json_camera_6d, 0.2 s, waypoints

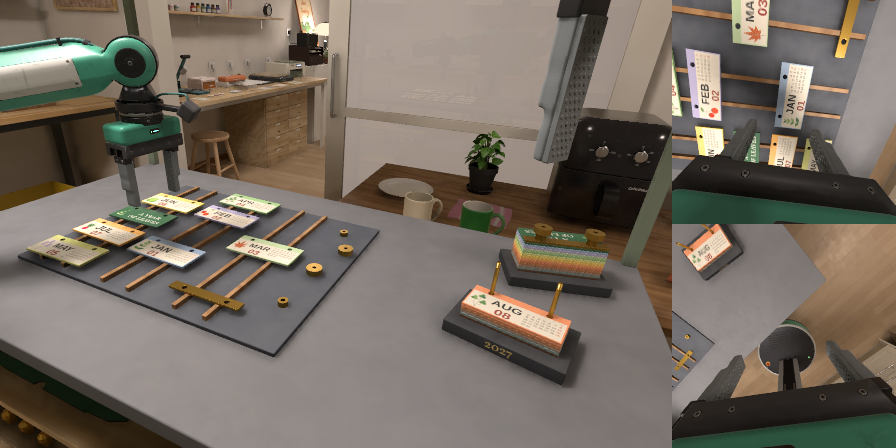R 156 -25 187, -4 90 43, 51 39 -77, 110. L -311 -56 701, -3 90 43, -47 36 -81, 72. Base. Camera 387, 4 -90 -43
{"right": {"position": [0.156, -0.025, 0.187], "rotation": [0.857, -0.191, 0.479, 0.515, 0.386, -0.766], "gripper": 0.110}, "left": {"position": [-0.311, -0.056, 0.701], "rotation": [0.883, 0.226, -0.411, -0.468, 0.364, -0.805], "gripper": 0.072}, "base": [0.000, 0.000, 0.000]}

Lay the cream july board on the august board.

{"right": {"position": [0.157, -0.024, 0.186], "rotation": [0.857, -0.192, 0.479, 0.515, 0.387, -0.765], "gripper": 0.110}, "left": {"position": [-0.403, -0.040, 0.753], "rotation": [0.884, 0.233, -0.405, -0.465, 0.365, -0.807], "gripper": 0.072}, "base": [0.000, 0.000, 0.001]}
